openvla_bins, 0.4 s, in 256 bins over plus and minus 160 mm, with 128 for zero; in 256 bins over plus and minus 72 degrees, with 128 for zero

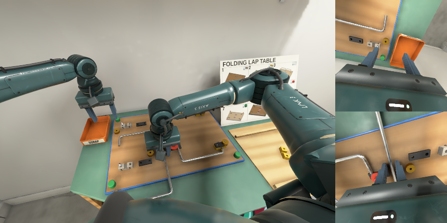R -15 160 487, 3 75 66, -97 17 -15, 23. L -252 23 520, 1 75 66, -97 16 -17, 67. Base. Head -19 41. Camera 468, 0 -75 -66

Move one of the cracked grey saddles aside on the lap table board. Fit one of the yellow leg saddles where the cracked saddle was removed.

137 102 108 128 132 131 146 152 159 107 128 128 128 155 128 128 128 128 128
